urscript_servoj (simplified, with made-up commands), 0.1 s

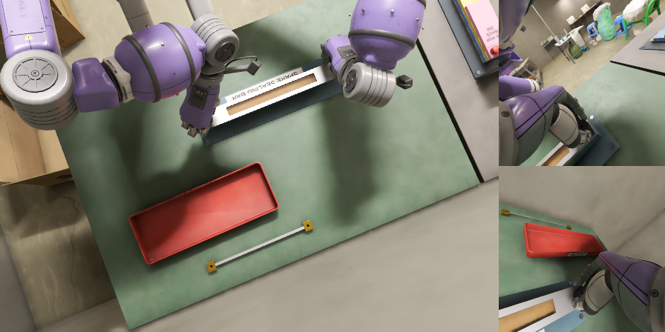R joints 133 10 -108 113 77 -102 148, 445 -13 70, -1 0 -100, 68 -73 0, 21, tips 16 27 124, 21 63 125, 4 64 125, -12 59 122. L joints 132 49 -114 87 114 -110 -155, 443 309 71, 0 0 -100, 98 -20 0, 20, tips 16 -29 124, 21 -63 124, 4 -65 125, -12 -61 122. Torso joints 384. Base. Camera 649 -2 933, -8 4 -100, 38 92 1
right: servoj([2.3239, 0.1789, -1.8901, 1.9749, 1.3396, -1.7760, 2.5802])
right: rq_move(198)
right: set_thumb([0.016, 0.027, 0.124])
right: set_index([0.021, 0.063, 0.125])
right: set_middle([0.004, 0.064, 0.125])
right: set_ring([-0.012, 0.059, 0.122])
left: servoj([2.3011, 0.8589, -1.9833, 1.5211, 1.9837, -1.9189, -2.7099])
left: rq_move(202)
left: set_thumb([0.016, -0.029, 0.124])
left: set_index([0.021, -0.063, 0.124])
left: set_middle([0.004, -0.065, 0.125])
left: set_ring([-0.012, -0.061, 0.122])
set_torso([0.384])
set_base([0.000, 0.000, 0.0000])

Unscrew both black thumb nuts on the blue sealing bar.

right: servoj([2.3760, 0.3133, -1.9444, 2.1685, 1.1022, -1.5537, 2.2092])
right: rq_move(240)
right: set_thumb([0.016, 0.038, 0.122])
right: set_index([0.021, 0.055, 0.123])
right: set_middle([0.004, 0.063, 0.125])
left: servoj([2.2747, 0.9389, -1.9484, 1.4456, 2.1630, -1.8186, -2.3421])
left: rq_move(242)
left: set_thumb([0.016, -0.042, 0.120])
left: set_index([0.021, -0.059, 0.123])
left: set_middle([0.004, -0.061, 0.124])
left: set_ring([-0.012, -0.062, 0.122])
